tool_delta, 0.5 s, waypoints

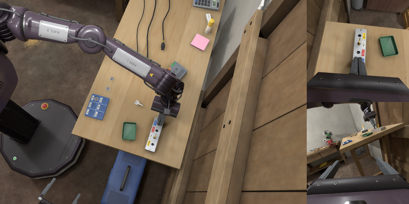R -266 1137 15, 50 10 86, 83 25 -50, 110. L 119 1075 290, -16 87 -47, -95 -1 30, 1. Camera 1129, 8 94 33, 100 -8 0

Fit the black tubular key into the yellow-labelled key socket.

R500499500500500500500 L527500477525501458499
